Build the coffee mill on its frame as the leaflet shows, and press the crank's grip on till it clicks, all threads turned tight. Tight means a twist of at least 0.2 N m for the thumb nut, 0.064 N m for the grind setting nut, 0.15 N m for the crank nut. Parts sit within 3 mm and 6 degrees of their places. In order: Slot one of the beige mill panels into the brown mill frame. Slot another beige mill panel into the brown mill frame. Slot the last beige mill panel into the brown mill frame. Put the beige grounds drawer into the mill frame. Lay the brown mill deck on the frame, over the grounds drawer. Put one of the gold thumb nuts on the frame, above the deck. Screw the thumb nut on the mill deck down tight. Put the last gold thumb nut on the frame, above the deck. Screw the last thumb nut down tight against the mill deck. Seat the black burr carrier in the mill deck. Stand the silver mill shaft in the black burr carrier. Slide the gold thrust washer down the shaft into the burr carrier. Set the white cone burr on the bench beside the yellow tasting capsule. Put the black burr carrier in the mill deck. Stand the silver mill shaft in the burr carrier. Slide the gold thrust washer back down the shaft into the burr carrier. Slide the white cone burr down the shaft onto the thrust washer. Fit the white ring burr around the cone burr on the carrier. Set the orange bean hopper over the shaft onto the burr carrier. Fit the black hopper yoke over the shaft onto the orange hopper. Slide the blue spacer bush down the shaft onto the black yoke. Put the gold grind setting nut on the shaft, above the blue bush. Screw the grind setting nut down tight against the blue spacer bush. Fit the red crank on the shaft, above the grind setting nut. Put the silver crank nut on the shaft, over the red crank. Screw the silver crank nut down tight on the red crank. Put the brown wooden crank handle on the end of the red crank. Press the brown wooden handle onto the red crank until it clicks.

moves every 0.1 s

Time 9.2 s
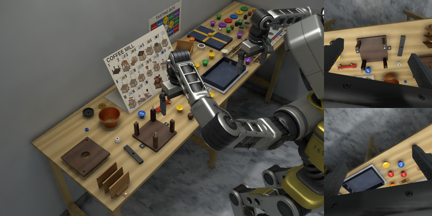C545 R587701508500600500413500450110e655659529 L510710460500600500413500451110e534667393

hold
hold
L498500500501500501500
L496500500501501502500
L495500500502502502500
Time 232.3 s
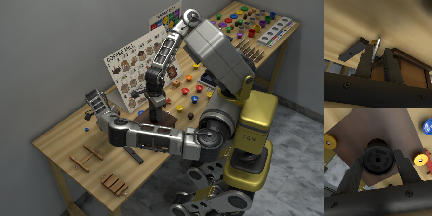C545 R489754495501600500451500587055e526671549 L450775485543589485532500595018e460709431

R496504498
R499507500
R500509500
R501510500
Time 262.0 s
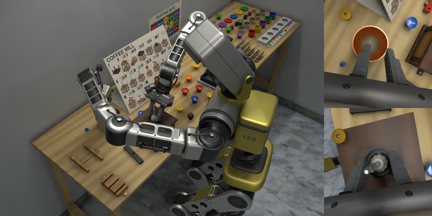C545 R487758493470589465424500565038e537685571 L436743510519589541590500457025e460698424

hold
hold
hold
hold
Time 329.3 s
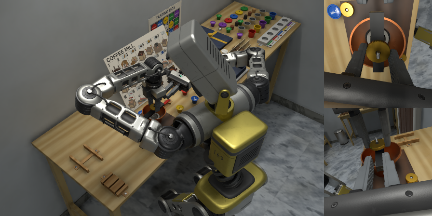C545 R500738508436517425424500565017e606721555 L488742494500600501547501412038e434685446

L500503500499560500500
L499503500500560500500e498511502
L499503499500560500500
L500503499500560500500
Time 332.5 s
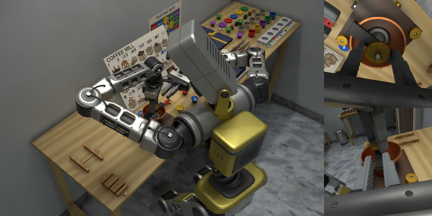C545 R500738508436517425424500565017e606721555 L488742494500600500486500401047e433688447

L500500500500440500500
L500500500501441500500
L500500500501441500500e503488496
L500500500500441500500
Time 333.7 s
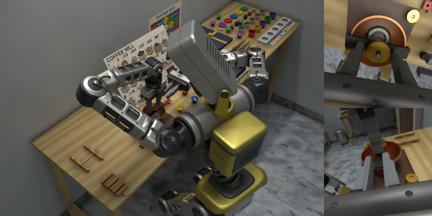C545 R500738508436517425424500565017e606721555 L488742494500600500556500583047e439672443

L500500500500441500500
L500500500500441500500
L500500500500445500460
L500499500500465500460
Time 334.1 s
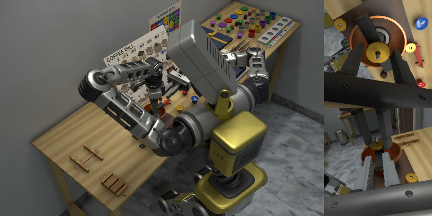C545 R500738508436517425424500565017e606721555 L488742494500600500473500596046e443665442

L500500500500487500460
L500500500500498500490
L500500500500505500490
L500501500500526500490
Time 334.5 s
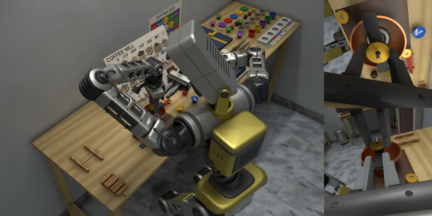C545 R500738508436517425424500565017e606721555 L488742494500600500464500593038e443665442

L500503500500547500500e492512502
L500503500500557500500
L500503500500560500500
L500503500500560500500
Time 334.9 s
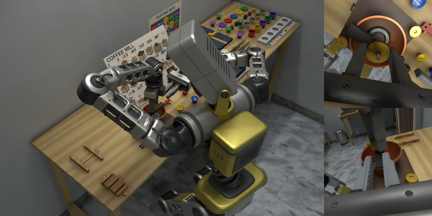C545 R500738508436517425424500565017e606721555 L488742494499600500541500591038e440671443

L500503499500560500500e493514503
L500503499499560500500
L500503500499560500500
L500503500499560500500
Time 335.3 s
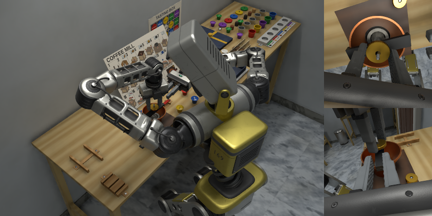C545 R500738508436517425424500565017e606721555 L488742494500600500597500525038e437677444

L500503499499560500500e494513502
L500503499500560500500
L500503499499560500500
L500503499499560500500e497512504
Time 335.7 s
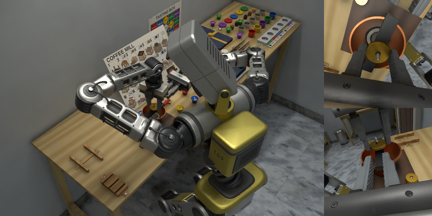C545 R500738508436517425424500565017e606721555 L488742494500600501580501440038e435682446

L500503499499560500500
L499503499499560500500
L499503499499560500500e497511502
L500503500499560500500
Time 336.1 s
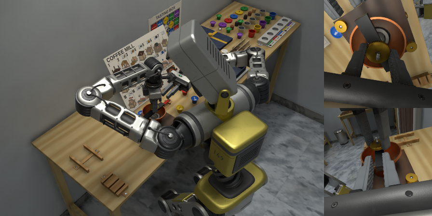C545 R500738508436517425424500565017e606721555 L488742494500600500504500400038e433687446

L500503500500560501500
L500503499500560500500
L499503499500560500500e498510501
L499503500499560500500
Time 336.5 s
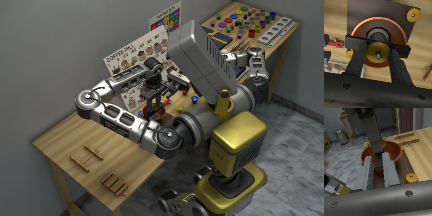C545 R500738508436517425424500565017e606721555 L488742494500600501424501435038e433691447

L500503500499560501500
L500503500500560501500e499509503
L500503500500560500500
L499501500500560500500
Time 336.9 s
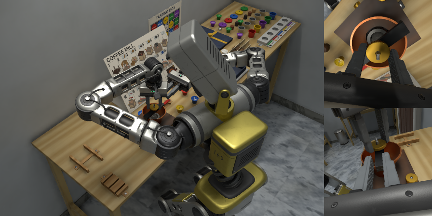C545 R500738508436517425424500565017e606721555 L488742494500600500402500518038e432695449

L500500500500556500500e500506502
L500500500500535500500
hold
hold
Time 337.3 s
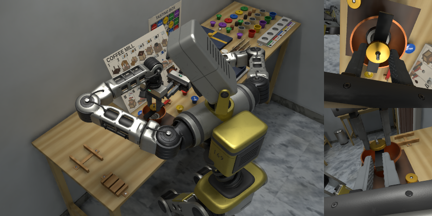C545 R500738508436517425424500565017e606721555 L488742494500600500425500566038e432697449

L500500500500500500500
hold
L500500500500500500510
L500500500500500500509
hold
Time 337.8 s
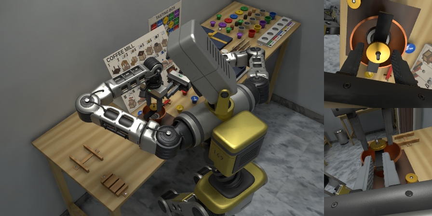C545 R500738508436517425424500565017e606721555 L488742494500600500425500566047e432697449

hold
L500500500500496500500
L500500500500475500500
L500500500500453500500
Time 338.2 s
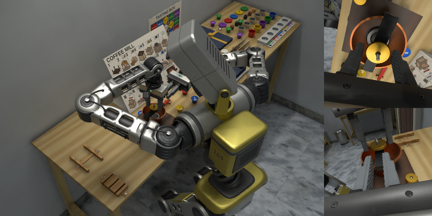C545 R500738508436517425424500565017e606721555 L488742494500600500410500545047e432697449

L500500500500443500500e501489497
L500500500500441500500
L500500500500440500500
L500500500500440500500
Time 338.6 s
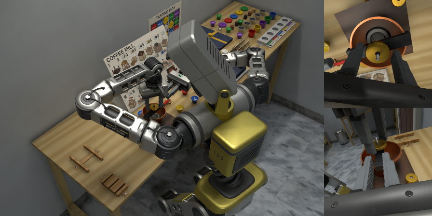C545 R500738508436517425424500565017e606721555 L488742494500600500409500458047e433693448

L500500500500441500500e501490497
L500500500500441499500
L500500500500440500500
L500500500500440500500e502489497
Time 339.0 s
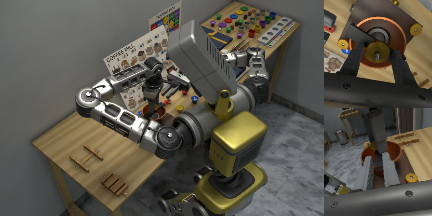C545 R500738508436517425424500565017e606721555 L488742494500600500476500403047e433689447

L500500500500441500500
L500500500501441500500
L500500500501441500500e503488497
L500500500500441500500
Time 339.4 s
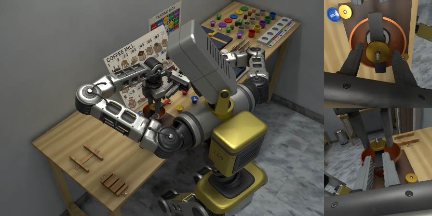C545 R500738508436517425424500565017e606721555 L488742494500600500560500420047e434684446

L500500500500441500500
L500500500500441500500e504488497
L500500500500440500500
L500500500500440500500
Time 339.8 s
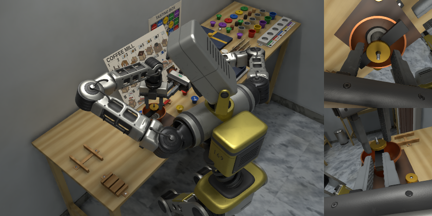C545 R500738508436517425424500565017e606721555 L488742494500600500600500498047e436679445

L500500500500441500500e505487497
L500499500501441500500
L500499500501441500500
L500500500500441500500e508485497
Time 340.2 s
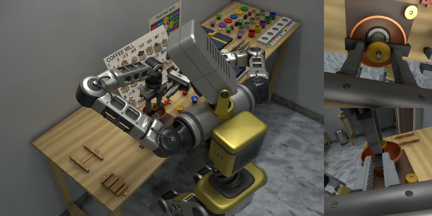C545 R500738508436517425424500565017e606721555 L488742494500600500565500576047e438673443

L500500500500441499500
L500500500500441500500
L500500499500441500500
L500500500500444500460e511483498
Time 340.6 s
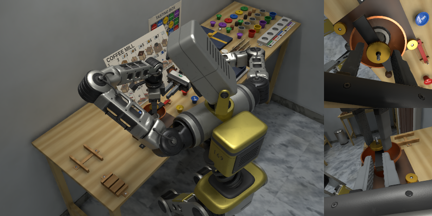C545 R500738508436517425424500565017e606721555 L488742494500600500482500598045e442667442

L500500500500465500460
L500500500500488500461
hold
L500500500500504500500
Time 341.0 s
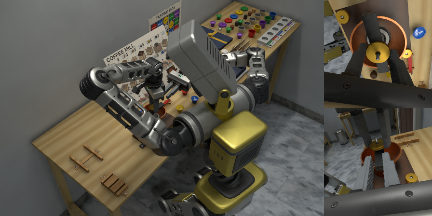C545 R500738508436517425424500565017e606721555 L488742494500600500463500593039e444664442

L500502500500525500500
L500503500500547500500
L500503500500558500500
L500503500500560500500
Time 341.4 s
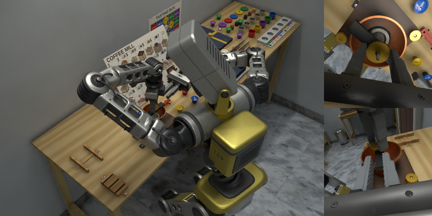C545 R500738508436518425424500565017e606721555 L488742494500600500530500595039e441669443

L500503500500560500500e492515503
L500503500500560500500
L500503500500560500500
L500503500499560500500
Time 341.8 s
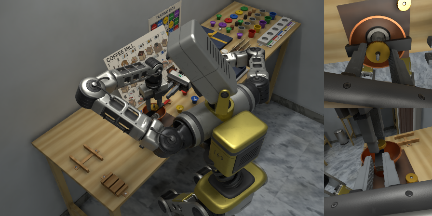C545 R500738508436517425424500565017e606721555 L488742494500600500593500537039e437675444

L500503500499560500500e495512503
L500503500500560500500
L500503500500560500500
L500503500500561499500
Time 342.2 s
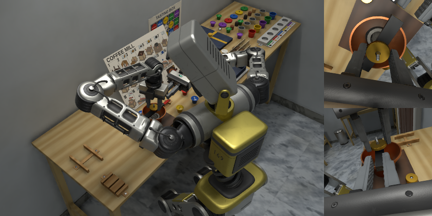C545 R500738508436517425424500565017e606721555 L488742494499600501587501450039e435680445

L500503500499561500500e496512503
L500503499499560500500
L500503499499560500500
L500503499499560500500e497511503
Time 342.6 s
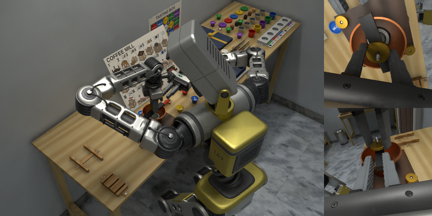C545 R500738508436517425424500565017e606721555 L488742494500600501515501401039e434686446

L500503499499560500500
L500503499499560500500
L500503499499560500500
L500503499499560500500e498510502
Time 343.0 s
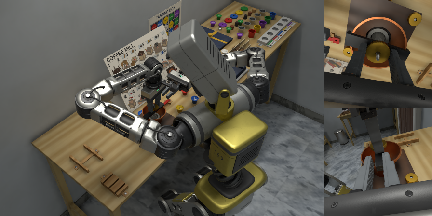C545 R500738508436517425424500565017e606721555 L488742494500600500432500426039e433690447

L500503499499560500500
L500503500500560500500
L499503500500560500500e499509502
L500503500500560501500
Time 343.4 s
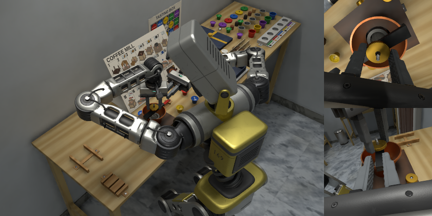C545 R500738508436517425424500565017e606721555 L488743494500600500400500506039e432694448

L500502500500560501500
L500500500500556500500
L500500500500536500500
hold
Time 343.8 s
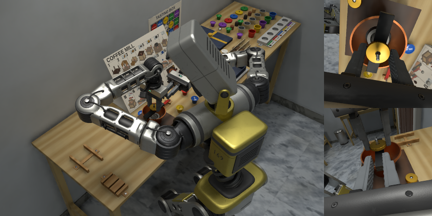C545 R500738508436517425424500565017e606721555 L488742494500600501424500566039e432698449

hold
hold
L500500500500500500510
L500500500500500500508
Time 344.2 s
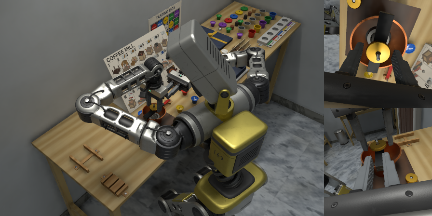C545 R500738508436517425424500565017e606721555 L488742494500600501425500566049e432698449

hold
hold
L500500500500487500500e500494498
L500500500500464500500
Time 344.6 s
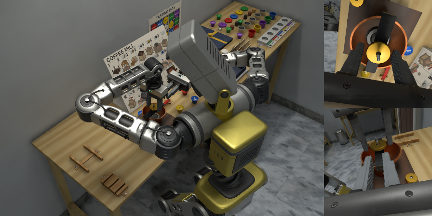C545 R500738508436517425424500565017e606721555 L488743494500600501416499554047e432697449

L500500500500447500500
L500500500500442499500
L500500500500442499500e501490497
L500500500500441500500
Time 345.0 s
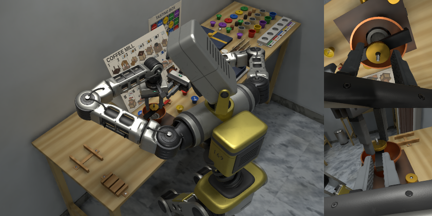C545 R500738508436517425424500565017e606721555 L488742494500600500404500471047e432693448

L500500500500441500500
L500500500500441500500e501491497
L499500500500441500500
L500500500500442500500
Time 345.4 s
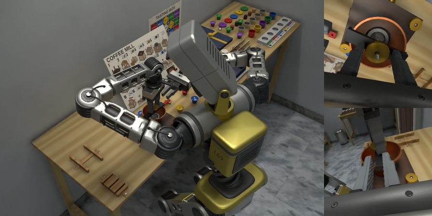C545 R500738508436517425424500565017e606721555 L488743494500600500463500407047e433689447

L500500500500442500500e501489496
L500500500501441500500
L500500500501441500500
L500500500500442499500e503489497
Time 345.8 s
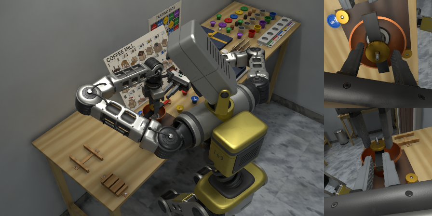C545 R500738508436517425424500565017e606721555 L488743494500600500548500412047e434685446

L500500500500442499500
L500500500500441500500
L500500500500441500500e505487498
L500499500500442500500
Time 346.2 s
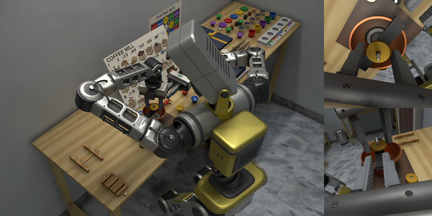C545 R500738508436517425424500565017e606721555 L488742494500600500598500482047e436680445

L500500500500442500500
L500500500500441500500e506487497
L500500500500441500500
L500500500500442500500
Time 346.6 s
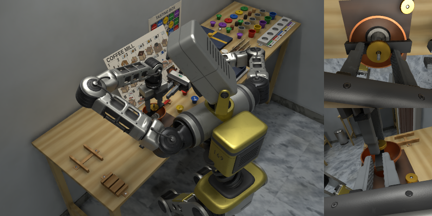C545 R500738508436517425424500565017e606721555 L488743494500600500577500564047e438674444

L500500500500442500500e508485498
L500500500500441500500
L500500500500441500500
L500500500500442500500
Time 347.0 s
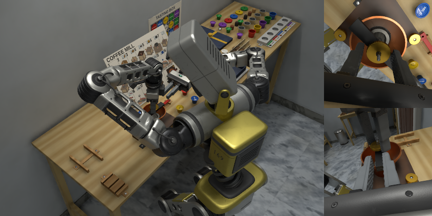C545 R500738508436517425424500565017e606721555 L488743494500600500499500600047e441668442

L500500500500455500460
L501500500500478500460
L500500500500494500460
L500500500500500500490
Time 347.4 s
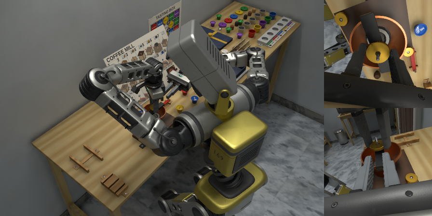C545 R500738508436517425424500565017e606721555 L488743494500600500468500595039e443665442

L500501500500514500490
L500502500500537500490e495508502
L500503500500552500500
L500503500500557500500
